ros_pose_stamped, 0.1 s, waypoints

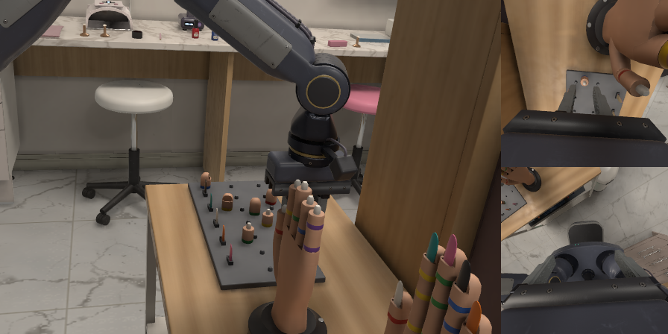R 287 -2 443, 0 0 -100, 0 -100 0, 110. L 535 379 79, 0 0 -100, -91 -42 0, 31. Camera 552 -333 493, -12 90 -41, 98 18 9
right_pose: {position: {x: 0.2872, y: -0.0017, z: 0.4432}, orientation: {x: 1.000, y: 0.000, z: -0.001, w: 0.001}}
right_gripper: {position: 0.1100}
left_pose: {position: {x: 0.5352, y: 0.3786, z: 0.0792}, orientation: {x: 0.841, y: -0.541, z: -0.002, w: 0.000}}
left_gripper: {position: 0.0309}

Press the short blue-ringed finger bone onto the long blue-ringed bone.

right_pose: {position: {x: 0.2869, y: -0.0017, z: 0.4433}, orientation: {x: 1.000, y: 0.000, z: -0.001, w: 0.000}}
left_pose: {position: {x: 0.5351, y: 0.3801, z: 0.0627}, orientation: {x: 0.842, y: -0.539, z: 0.001, w: 0.000}}
